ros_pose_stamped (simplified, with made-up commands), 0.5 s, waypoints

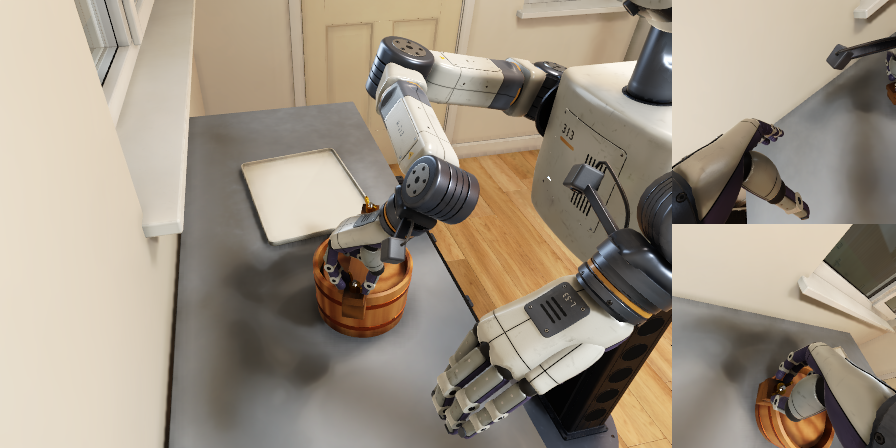R 536 84 162, 0 0 -100, 77 -63 0, 21, tips 16 29 124, 24 65 125, 7 65 125, -10 40 66, -22 39 60. L 462 360 283, 0 0 -100, -100 0 0, 96, tips 15 12 123, 21 -106 124, 4 -106 125, -13 -107 122, -28 -104 102. Camera 670 584 694, -16 -76 -63, -98 21 0
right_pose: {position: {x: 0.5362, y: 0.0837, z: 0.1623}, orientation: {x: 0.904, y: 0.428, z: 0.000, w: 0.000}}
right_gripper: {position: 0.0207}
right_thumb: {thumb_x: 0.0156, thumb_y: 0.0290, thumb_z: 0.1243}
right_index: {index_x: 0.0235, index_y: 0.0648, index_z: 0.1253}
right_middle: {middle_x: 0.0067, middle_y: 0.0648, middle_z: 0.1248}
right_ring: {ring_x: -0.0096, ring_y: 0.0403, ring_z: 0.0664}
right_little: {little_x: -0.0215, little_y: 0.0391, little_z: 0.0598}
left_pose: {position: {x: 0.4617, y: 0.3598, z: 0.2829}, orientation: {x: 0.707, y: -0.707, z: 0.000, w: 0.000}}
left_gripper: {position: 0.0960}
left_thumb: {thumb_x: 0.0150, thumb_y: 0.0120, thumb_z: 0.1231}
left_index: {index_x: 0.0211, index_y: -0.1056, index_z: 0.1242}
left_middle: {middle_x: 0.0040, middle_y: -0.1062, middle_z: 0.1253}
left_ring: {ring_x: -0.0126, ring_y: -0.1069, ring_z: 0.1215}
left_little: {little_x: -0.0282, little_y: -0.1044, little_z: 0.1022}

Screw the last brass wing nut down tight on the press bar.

right_pose: {position: {x: 0.5384, y: 0.0824, z: 0.1630}, orientation: {x: 0.953, y: 0.303, z: 0.000, w: 0.001}}
right_gripper: {position: 0.0077}
right_thumb: {thumb_x: 0.0228, thumb_y: 0.0402, thumb_z: 0.1216}
right_index: {index_x: 0.0236, index_y: 0.0647, index_z: 0.1257}
right_middle: {middle_x: 0.0050, middle_y: 0.0507, middle_z: 0.1185}
right_ring: {ring_x: -0.0096, ring_y: 0.0404, ring_z: 0.0666}
right_little: {little_x: -0.0214, little_y: 0.0391, little_z: 0.0604}
left_pose: {position: {x: 0.4611, y: 0.3599, z: 0.2832}, orientation: {x: 0.707, y: -0.707, z: 0.000, w: 0.000}}
